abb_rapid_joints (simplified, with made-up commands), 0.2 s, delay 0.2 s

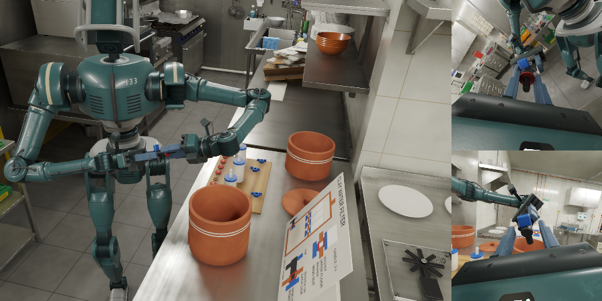R joints 37 22 -77 118 105 18 92, 347 146 296, 36 87 33, 82 -46 34, 48. L joints 84 70 -90 104 -21 77 -150, 362 178 308, -35 -88 -31, -38 44 -81, 28. Torso joints 488. Base. Camera 1376 187 919, -85 15 -51, 15 99 4
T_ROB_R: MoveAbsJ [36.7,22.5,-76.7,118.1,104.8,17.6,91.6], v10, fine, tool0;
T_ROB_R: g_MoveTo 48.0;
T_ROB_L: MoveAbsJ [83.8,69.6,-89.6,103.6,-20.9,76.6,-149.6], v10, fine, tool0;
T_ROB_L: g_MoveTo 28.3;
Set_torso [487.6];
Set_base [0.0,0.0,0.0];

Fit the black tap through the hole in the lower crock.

T_ROB_R: MoveAbsJ [36.7,22.6,-76.8,118.2,104.8,17.6,91.6], v10, fine, tool0;
T_ROB_R: g_MoveTo 8.0;
T_ROB_L: g_MoveTo 0.0;
Set_base [0.0,-0.1,0.0];
